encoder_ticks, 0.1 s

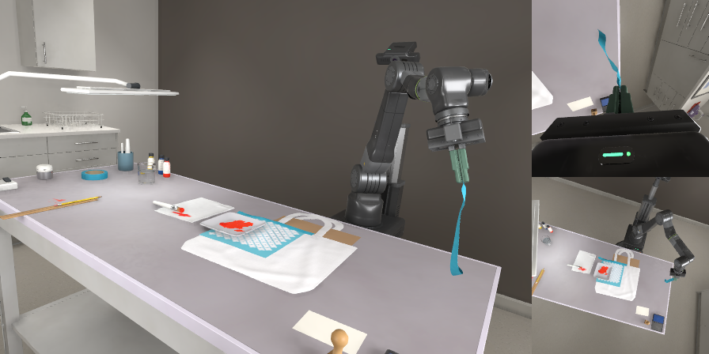R joints -41 31 55 6 70 39, 565 388 294, 24 35 -91, -8 94 34, 1. Torso joints 453. Camera 1458 490 450, -79 -57 -23, -59 80 7
1577,2401,2671,2117,2843,2487,1,453

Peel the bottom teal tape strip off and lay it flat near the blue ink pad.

1578,2401,2671,2118,2843,2486,0,453
